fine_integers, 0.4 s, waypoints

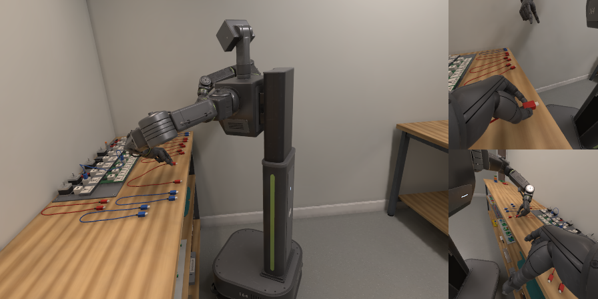R 332 -120 198, -46 14 -88, 30 96 0, 60, tips 13 -11 103, 13 88 104, 5 36 63, -8 33 56, -18 32 50. L 314 250 66, -52 -30 -80, -51 86 0, 3, tips 13 -29 104, 13 -52 105, 5 -37 56, -8 -35 50, -18 -34 46. Base. Camera -397 1109 526, 43 -83 -36, -90 -44 -6
33208,-12022,19792,-3944,-26159,-1058,6005,1271,-1060,10322,1334,8772,10434,477,3638,6282,-843,3348,5588,-1782,3247,4996,31441,24966,6560,6643,-24197,2178,300,1349,-2889,10428,1294,-5234,10514,547,-3665,5642,-809,-3473,5046,-1812,-3405,4569,0,0,0

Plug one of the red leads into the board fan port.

33203,-12037,19789,-3948,-26160,-1048,6014,1252,-1034,10329,1376,8898,10428,475,3637,6272,-854,3426,5552,-1719,3250,5034,39983,20442,9210,7440,-27428,1282,0,1483,-3715,10229,1420,-4405,10315,547,-3764,5441,-809,-3573,4846,-1812,-3405,4469,-11,20,2
